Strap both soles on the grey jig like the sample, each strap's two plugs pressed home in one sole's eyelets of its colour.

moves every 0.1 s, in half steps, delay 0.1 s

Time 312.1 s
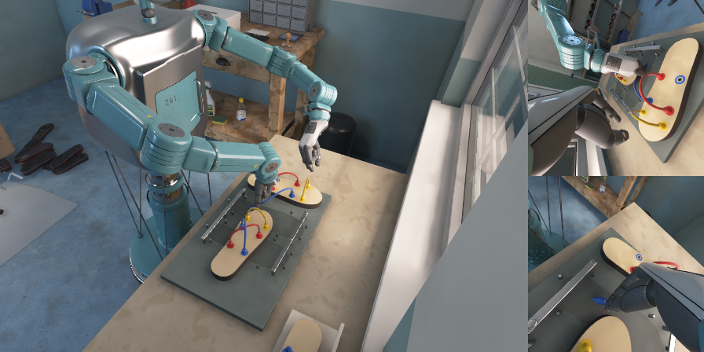C541 R504696438478594473541534584000t516540626i516554626m506544569e453612396 L548669456530591473560504580009t515470624i515436626m507456574e522626551

hold
hold
hold
R499488504499502494500e499482494
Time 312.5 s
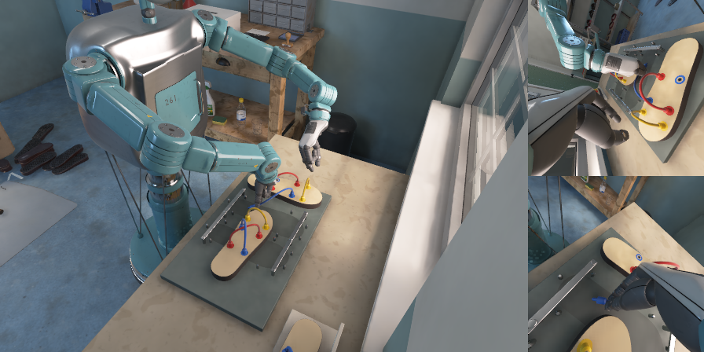C541 R505696438478594473541534584000t516540626i517555627m506544566e453612396 L548669456530591473560504580009t515470624i515436626m507456574e522626551

R499472510500502488500t500512496
R501454520499504480500
R502442532500508472500
R505440540500510466500t500513496i501489496
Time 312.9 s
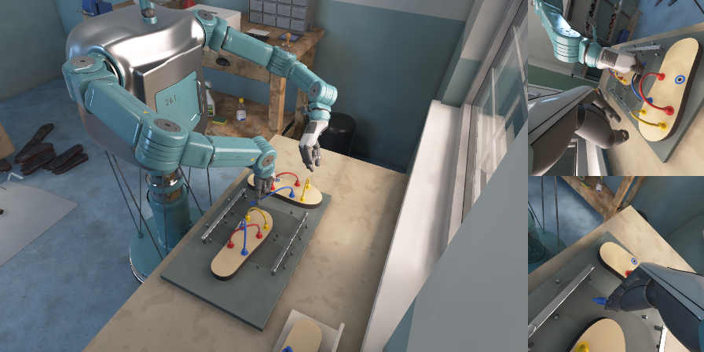C541 R505689441487595473547530583000t516539626i517554626m506544566e451604393 L548669456530591473561504580009t515470624i515436626m507456574e522626551

R507444541497510464500t500514496i501488496m500501499
R507456541497510462500t500515496i502487496m500501498
R509468539495510462500i502486495
R509480537495512462500t500516495m500500498
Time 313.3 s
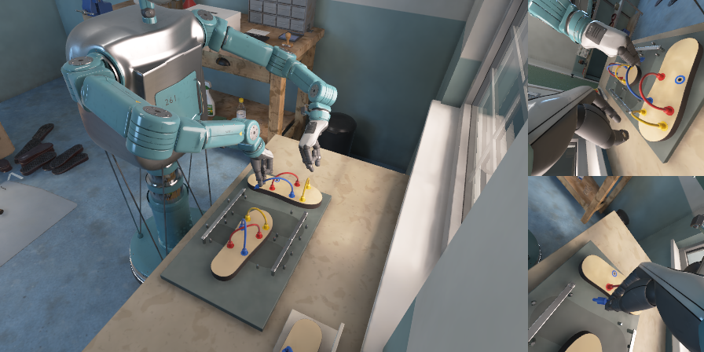C541 R507680449508596472558519580000t515540626i516555626m506545565e450599391 L548669456530591473561504580009t515470624i515436626m507456574e522626551

R511488537493512463500i503486495
R513494535491512463500t501517494i503485495
R514496532491512461500
R512498531489512461500t500518494
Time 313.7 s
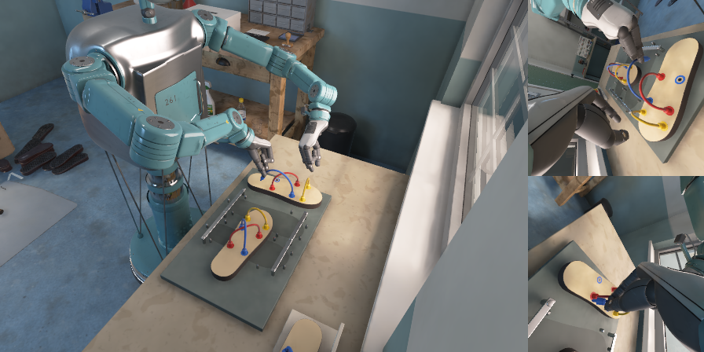C541 R510676457533588465568504573000t517539626i518553626m506545563e451609394 L548669456530591473560504580009t515470624i515436626m507456574e522626551

R512498529487510463500
R512500529487510463500t499515496i500489496e521544542
R514504528485512464500t499512496i500491497
R520514532486516468500m500500502
